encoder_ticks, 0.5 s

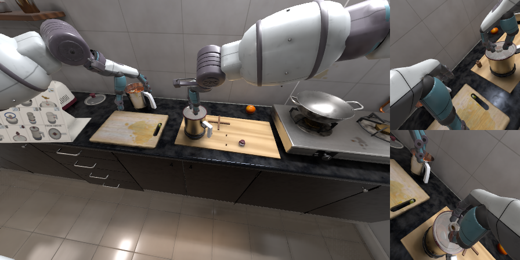R joints 138 24 -113 113 64 -57 80, 684 98 182, 0 1 -100, 94 35 0, 21, tips 21 35 153, 33 77 154, 8 77 154. L joints 93 77 -55 121 77 -68 24, 645 350 234, 0 0 -100, -94 34 0, 119, tips 22 19 149, 30 -134 151, 6 -136 152. Torso joints 443. Base. Head 10 47. Camera 210 13 548, 67 12 -73, 17 -99 0
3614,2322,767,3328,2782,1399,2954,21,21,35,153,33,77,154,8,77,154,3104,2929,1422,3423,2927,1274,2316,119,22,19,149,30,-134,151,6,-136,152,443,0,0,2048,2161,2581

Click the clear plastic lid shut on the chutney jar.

3612,2322,768,3331,2778,1395,2955,7,23,57,146,31,65,150,8,68,150,3105,2929,1423,3422,2928,1272,2315,119,22,18,149,30,-134,151,6,-135,152,442,0,0,2048,2160,2581
